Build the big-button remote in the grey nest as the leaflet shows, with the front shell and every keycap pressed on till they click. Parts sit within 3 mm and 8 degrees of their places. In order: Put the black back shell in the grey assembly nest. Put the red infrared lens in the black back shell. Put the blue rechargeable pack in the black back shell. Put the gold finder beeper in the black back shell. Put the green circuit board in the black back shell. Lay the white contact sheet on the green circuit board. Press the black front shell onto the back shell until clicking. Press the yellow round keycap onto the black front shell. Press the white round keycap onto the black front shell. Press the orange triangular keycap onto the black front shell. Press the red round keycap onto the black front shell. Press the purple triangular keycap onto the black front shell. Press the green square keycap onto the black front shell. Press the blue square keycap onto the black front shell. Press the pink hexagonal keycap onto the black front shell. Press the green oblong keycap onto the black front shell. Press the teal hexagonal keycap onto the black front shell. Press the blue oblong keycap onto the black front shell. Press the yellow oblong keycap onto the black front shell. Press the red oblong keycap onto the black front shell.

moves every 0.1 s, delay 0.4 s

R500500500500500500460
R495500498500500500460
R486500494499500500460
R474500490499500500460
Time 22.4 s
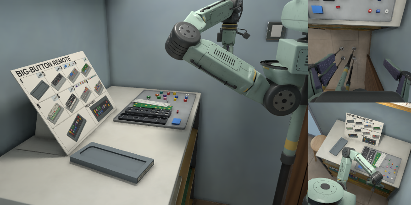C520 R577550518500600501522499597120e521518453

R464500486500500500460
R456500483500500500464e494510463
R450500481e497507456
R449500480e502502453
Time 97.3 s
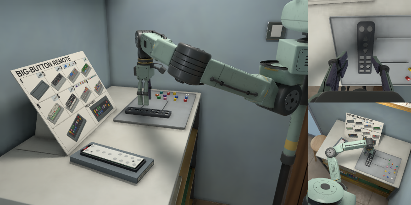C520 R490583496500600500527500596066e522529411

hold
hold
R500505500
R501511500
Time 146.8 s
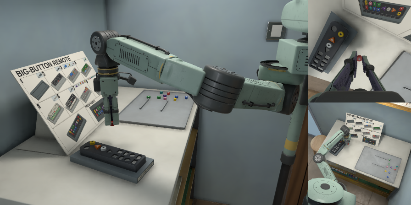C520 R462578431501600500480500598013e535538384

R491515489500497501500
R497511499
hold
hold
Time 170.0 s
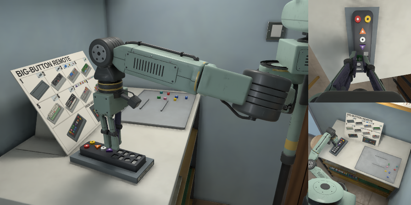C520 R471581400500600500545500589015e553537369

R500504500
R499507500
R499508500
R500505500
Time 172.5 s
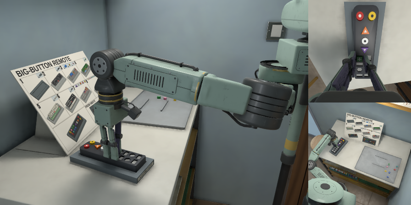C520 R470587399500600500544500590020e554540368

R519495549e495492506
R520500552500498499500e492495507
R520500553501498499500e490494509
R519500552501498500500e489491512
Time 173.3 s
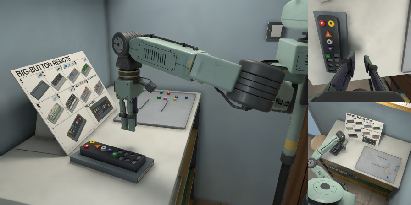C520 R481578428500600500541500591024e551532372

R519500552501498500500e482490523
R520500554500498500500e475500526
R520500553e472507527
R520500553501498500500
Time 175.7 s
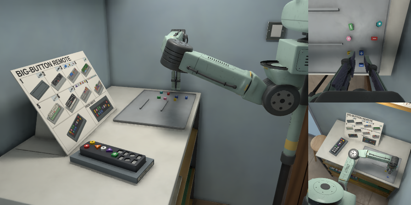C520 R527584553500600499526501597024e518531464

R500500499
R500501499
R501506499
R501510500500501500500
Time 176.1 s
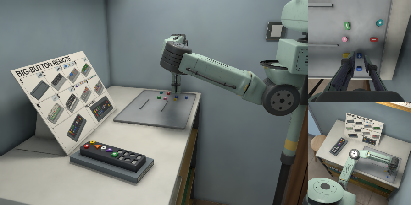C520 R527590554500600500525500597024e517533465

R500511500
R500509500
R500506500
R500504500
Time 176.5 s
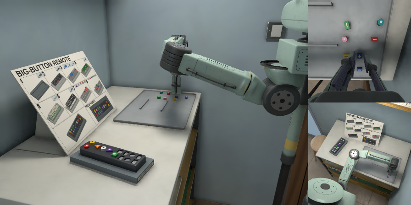C520 R527591554500600500525500597024e517533465

R500502500
hold
hold
R500500500500500500484
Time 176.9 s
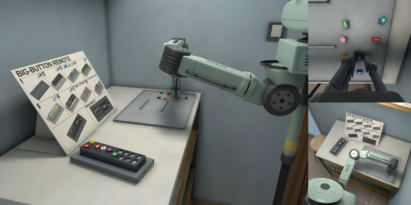C520 R527595554500600500526500597024e516535465

hold
hold
hold
hold
hold
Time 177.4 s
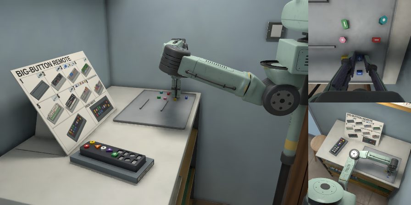C520 R527595554500600500526500597023e516536465

hold
hold
hold
hold
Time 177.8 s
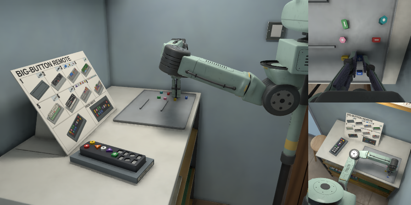C520 R527595554500600500526500597015e516536465

R500491500500499500500
R499480498500498500500
R496470490500494500500
R492465480500491500500e502480480
R487471466500488500500e500481466
R484479454499487500500e499485455
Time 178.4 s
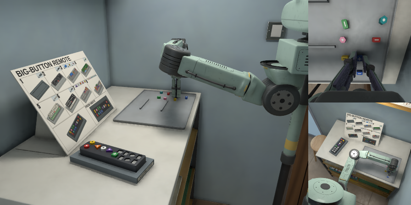C520 R527594554500600500526500597015e516535465

R481490448499486499500e498493448
R480495446499486499500e500495446
R480499446499487499500e503498447
R480501446499487500500e506499447
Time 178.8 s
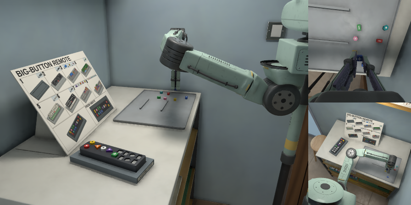C520 R524581546499600501514499599015e517528456

R480501446499486500500e509500448
R480500446499486500500e512500449
R479500445499486499500e514502451
R480500445500486499500e517503452
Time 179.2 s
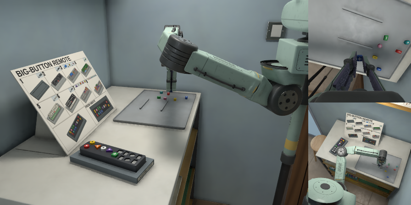C520 R517578524500600501495499600015e517526435

R480501446500487500500e519503455
R480501446499487500500e521503458
R480500446499486500500e522503461
R480500446499486500500e523504464
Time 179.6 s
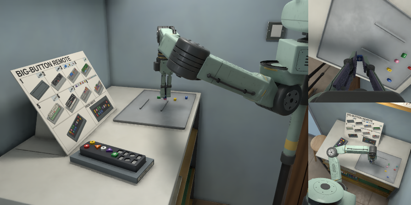C520 R508578502500600500475500597015e522526413

R480500445499486500500e524504466
R480500446500486500500e524505469
R480500446500486500500e524504472
R480500446499487500500e522504476
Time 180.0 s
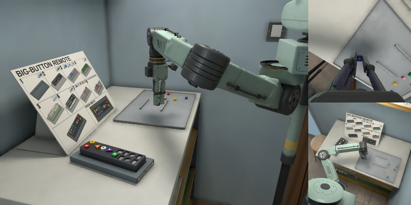C520 R500578480500600501457499590015e531528395

R480500446499487500500e521503479
R480500446499486500500e520503481
R480501445499486500500e518504484
R480501447499487500500e516504487
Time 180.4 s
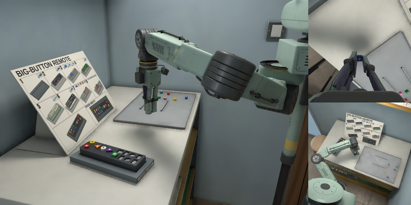C520 R492578457500600501440499580015e541530382

R480500448500487501500e514503489
R480500447500486501500e512502491
R482501450499487500500e509503493
R484504457499489500500e506503495
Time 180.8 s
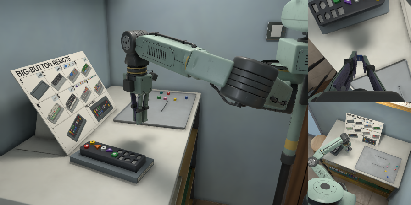C520 R484578434500600500425500567015e549532374

R489509473499493500500
R495514487499496501500
R499511497
R500505500500499500500
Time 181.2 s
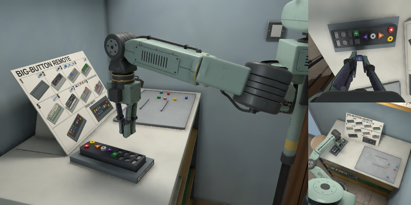C520 R477579415500600501415500553015e554533370

hold
hold
R500503501
R500506501500499500500
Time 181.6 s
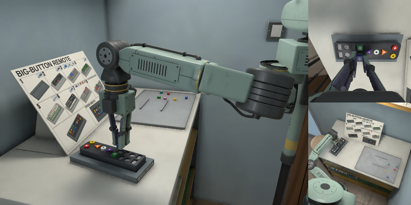C520 R474583405500600500411500545015e555536369

R500507501
R500506500
R500504500
R500504500
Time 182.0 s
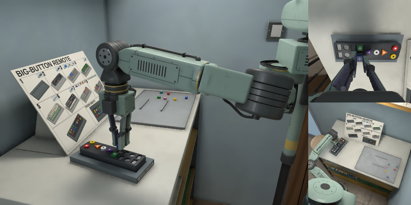C520 R474583405500600500410500545015e554536369

R500504500
R500504500
R500506500
R500508500
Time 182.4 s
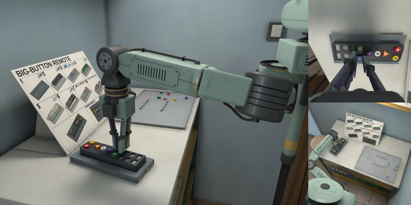C520 R474586405500600500410500544015e554537368

hold
hold
hold
R500503500
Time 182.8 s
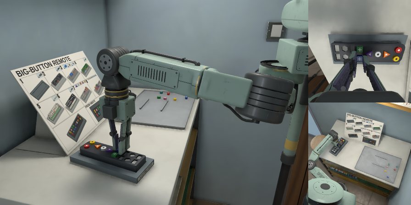C520 R474587405500600500410500544015e554538368

R500501500500500500510
R500500501500500500505
hold
R500499500
hold
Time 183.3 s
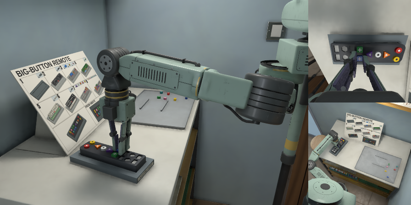C520 R473587405500600500410500544015e554538368

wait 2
R500491500
R501482503500501500503e499489504
R505477516500504500500e498486506
R509481531500507500500e495487508
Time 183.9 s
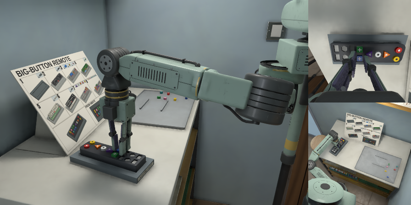C520 R473587405500600500410500544020e554538368

R512489545500508500500e491492509
R515495553500509500500e488493511
R516499556500509500500e485495513
R517500556500509499500e483495515
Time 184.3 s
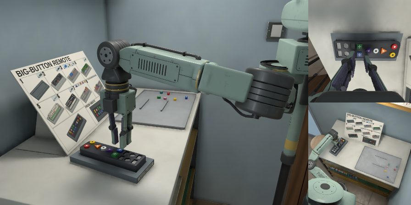C520 R474581408500600500411500546023e554535369

R516500557501509499500e481496517
R516500556501510500500e480495519
R516500556500510500500e478496522
R516500556500509500500e477495525
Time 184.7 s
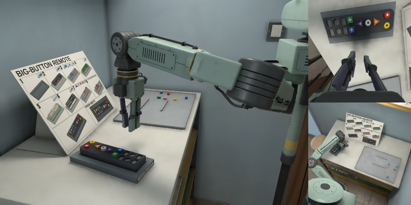C520 R480578428499600500417500556023e550531373

R516500555501509500500e477496527
R517500556501509500500e477495530
R516500555501509500500e477496533
R516500556500510500500e477496537
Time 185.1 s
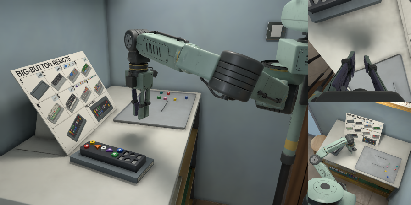C520 R486578448500600500425500566023e541529382

R516500556500510500500e478496540
R516500556501509500500e480496542
R516500555501509500500e478506543
R516500555501509500500e477514546
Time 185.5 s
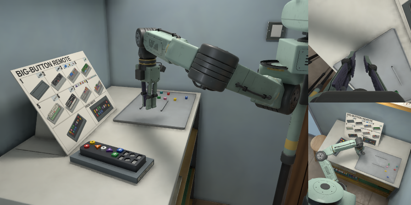C520 R493578474500600500435500576023e532527394

R516500557501509500500
R516500555500509500500
R516500555500510500500
R516501556501510500500e494500552
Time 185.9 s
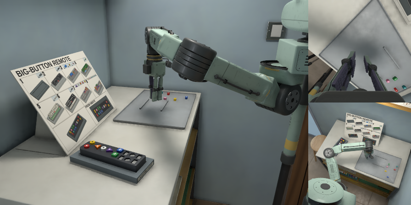C520 R499578497500600500446500584023e523526411

R516503556501509500500e498500552
R516506553501509501500e501501550
R513515545501508501500
R510523536501507500500
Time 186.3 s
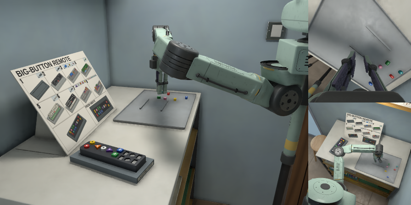C520 R505578518500600499456501590023e516530433

R505525520501505500500
R502522507501503500500
R500513500
hold
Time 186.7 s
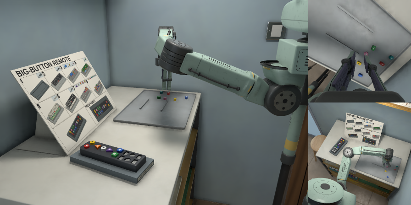C520 R512581542500600499469500595023e516531453

hold
hold
R500505500500505500500
R500510500500509500500
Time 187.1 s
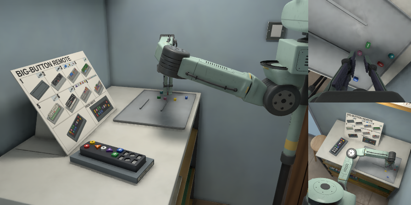C520 R514590548500600500474500597023e515536458

R500512500
R500509500
R500506500
R500504500e500499500
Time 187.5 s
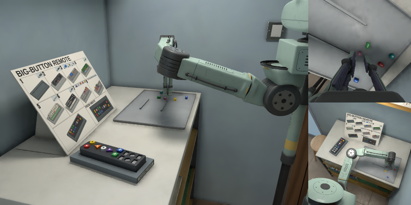C520 R513590548500600500476500597023e514536458

Re501496500
hold
hold
R500500500500501500485
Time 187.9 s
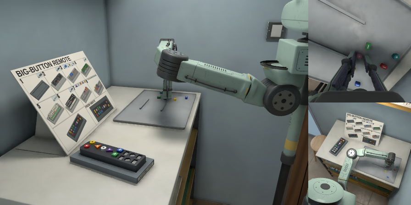C520 R513594548500600500482500598023e514539458

hold
hold
hold
hold
